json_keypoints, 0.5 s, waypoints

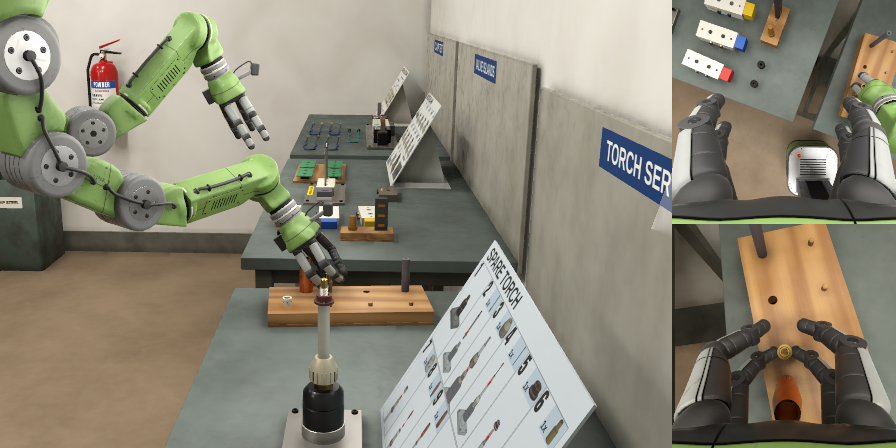R 641 -10 840, 54 -27 -80, -44 -90 0, 29, tips 18 -22 147, 18 22 146, -18 15 147, -18 -14 147. L 535 275 1095, 46 0 -89, 0 -100 0, 126, tips 18 74 147, 18 -74 147, -18 -74 147, -18 74 147. Base. Camera 177 -1447 1363, 30 92 -26, 95 -31 1
{"right": {"points": [576.2, 21.9, 936.0, 651.4, 11.8, 839.8, 629.8, -31.8, 839.9], "thumb": [18.4, -22.2, 146.6], "index": [18.4, 22.5, 146.4], "middle": [-18.4, 14.6, 147.2], "ring": [-18.4, -13.7, 146.8]}, "left": {"points": [479.7, 274.8, 1201.8, 534.6, 201.7, 1095.2, 535.2, 347.8, 1095.3], "thumb": [18.4, 74.0, 146.6], "index": [18.4, -74.0, 146.6], "middle": [-18.4, -74.1, 146.6], "ring": [-18.4, 74.0, 146.6]}, "base": [0.0, 0.0, 0.000]}

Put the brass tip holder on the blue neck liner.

{"right": {"points": [567.6, -6.1, 1005.2, 642.8, -16.1, 909.0, 621.1, -60.0, 909.1], "thumb": [18.4, -23.3, 146.4], "index": [18.4, 23.2, 146.4], "middle": [-18.4, 1.9, 143.1], "ring": [-18.4, -1.5, 142.0]}, "left": {"points": [479.8, 273.7, 1202.0, 534.7, 200.7, 1095.3, 535.3, 346.8, 1095.6], "index": [18.4, -74.1, 146.5], "ring": [-18.4, 74.1, 146.5]}, "base": [0.2, 0.1, 0.001]}
